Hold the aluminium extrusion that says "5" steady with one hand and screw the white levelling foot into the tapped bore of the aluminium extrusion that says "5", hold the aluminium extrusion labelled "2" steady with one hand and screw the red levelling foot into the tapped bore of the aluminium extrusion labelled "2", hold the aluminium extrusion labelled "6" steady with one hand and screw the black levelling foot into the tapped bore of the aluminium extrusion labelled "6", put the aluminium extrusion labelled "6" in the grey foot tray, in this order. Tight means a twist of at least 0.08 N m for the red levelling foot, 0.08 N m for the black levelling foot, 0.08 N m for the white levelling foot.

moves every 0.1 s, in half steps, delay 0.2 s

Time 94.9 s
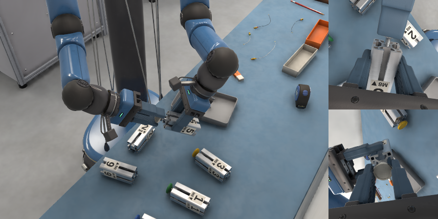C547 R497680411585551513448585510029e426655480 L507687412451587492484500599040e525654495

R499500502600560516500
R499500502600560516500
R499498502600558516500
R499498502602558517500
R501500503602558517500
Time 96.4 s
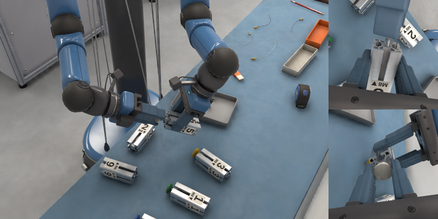C547 R498680411585550514552420470029e426654479 L507687412450586492484500599040e525654495

R500498500600558516500
R500498500600558516500
R502498501600558516500
R501498503602558517500
R499498502600558516500
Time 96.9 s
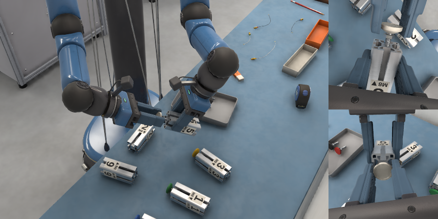C547 R498680411586549514524485404029e426654480 L507687412450586492484500599040e525654495

R500498500600558516500
R500498500594554515500
R500498500558534510500
R501498503519512503500
hold
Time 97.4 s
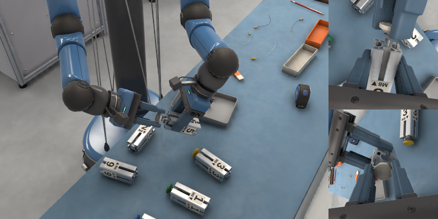C547 R498680411586550513465575443029e426655480 L507687412451587492484500599040e525654495

hold
R500498500500500500506
hold
hold
hold
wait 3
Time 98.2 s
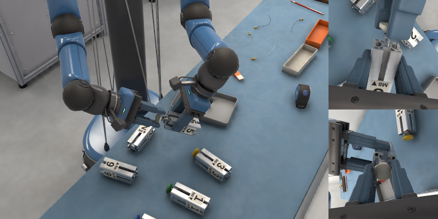C547 R498680411586550513461579452029e426655480 L507687412450586492484500599040e525654495

hold
R499500502492496498500
R499500502456474493500
R500498500421452488500
R500498500405444484500
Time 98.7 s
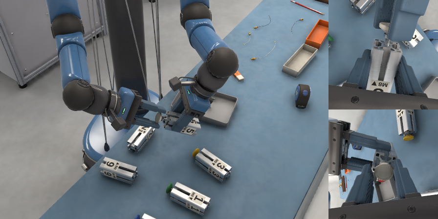C547 R498680411586550512462578450035e426655480 L507687412451587492484500599040e525654495

R499500502401442482500
R499500502400440484500
R500498500400440484500
R501500503400442484500
R499500502400442484500
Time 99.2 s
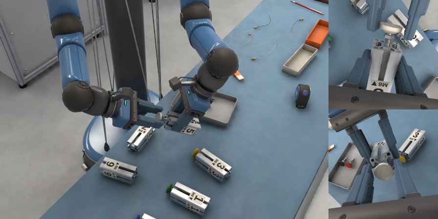C547 R498680411586549514511509401035e426654480 L507687412451587492484500599040e525654495

R499500502400440484500
R499498502400440484500
R499500502400442484500
R500500500400442484500
R500500500400440484500
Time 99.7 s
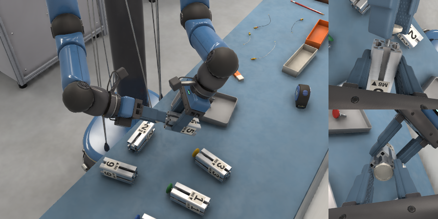C547 R498680411585550515551427455035e426654479 L507687412451587492484500599040e525654495

R499500502400440484500
R499500502400442484500
R500498500400442484500
R500498500400440484500
R500500500400440484500
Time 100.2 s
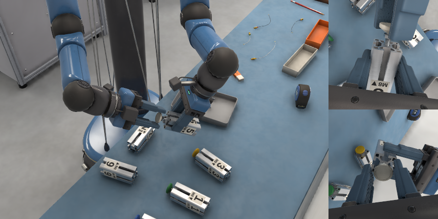C547 R498680411585551514533428560035e426654479 L507687412451587492484500599040e525654495

R500500500400442484500
R501500503400442484500
R501500503400440484500
R500500500400440484500
R500498500400442484500
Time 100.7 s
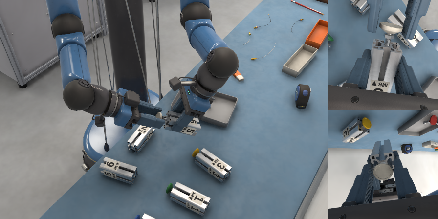C547 R498680411585552513478511597035e426654480 L507687412451587492484500599040e525654495

R500498500401442482500
R500498500400440484500
R500498500406446485500
R499500502442466490500
R499500502480488496500
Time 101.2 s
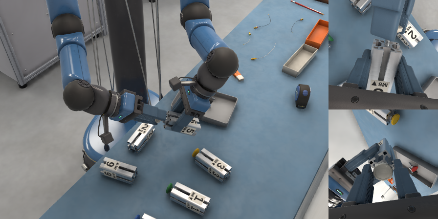C547 R498680411585551513448582524035e426655480 L507687412451587492484500599040e525654495

R500498500
hold
R500498500502502501492
hold
R499500502500500500500
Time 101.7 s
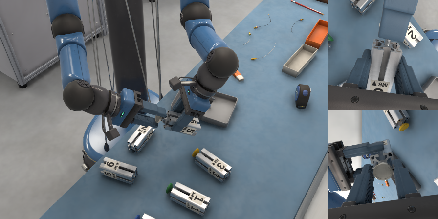C547 R498680411585550513450586493035e426655480 L507687412451587492484500599040e525654495

hold
R499500502506504501500
R500498500542524506500
R500498500581546513500
R500500500597556517500
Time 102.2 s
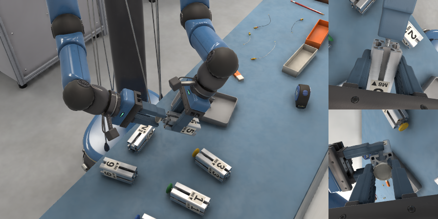C547 R498680411585550512450586495029e426655481 L507687412451587492484500599040e525654495

R499500502600560516500
R499500502600560516500
R499500502600558516500
R499498502600558516500
R501500503600558516500
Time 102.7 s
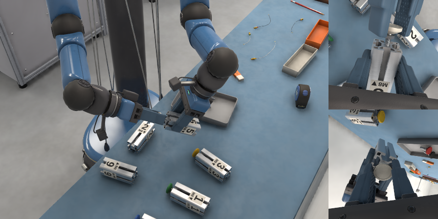C547 R498680411585551513462542583029e426655480 L507687412451587492484500599040e525654495

R501500503602558517500
R499500502602558517500
R499498502600558516500
R499498502599558518500
R501498503599558518500
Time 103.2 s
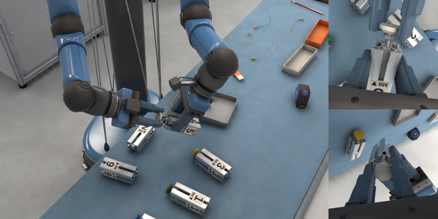C547 R498680411585551515515449585029e426654479 L507687412451587492484500599040e525654495

R501498503600558516500
R501500503602560517500
R501500503602558517500
R499498502600558516500
R499498502600558516500
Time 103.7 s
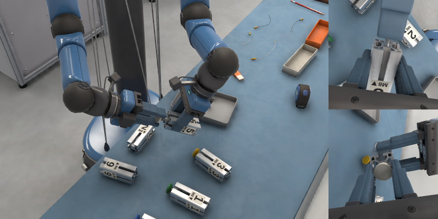C547 R498680411585550515552415491029e426654479 L507687412450586492484500599040e525654495

R502498501600558516500
R502498501600558516500
R501498503600558516500
R499500502600558516500
R500498500600558516500
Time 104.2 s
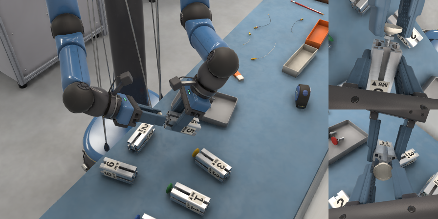C547 R498680411586549514529476407029e426654479 L507687412450586492484500599040e525654495

R500498500602558517500
R502498501599558518500
R502498501593554517500
R499498502558534510500
hold
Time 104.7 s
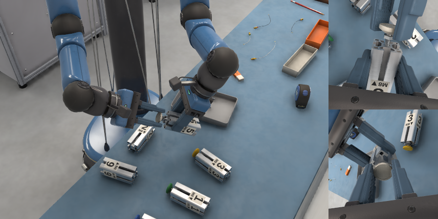C547 R498680411586550513473565428029e426655480 L507687412451587492484500599040e525654495

R499500502503502499500
hold
R500498500500500500506
hold
hold
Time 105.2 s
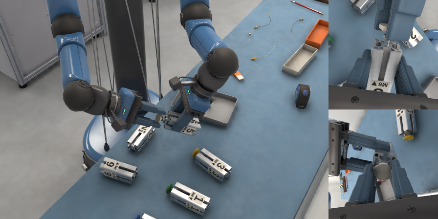C547 R498680411586550512461579452029e426655480 L507687412451587492484500599040e525654495

hold
hold
hold
R499500502492496498500
R499500502456474493500
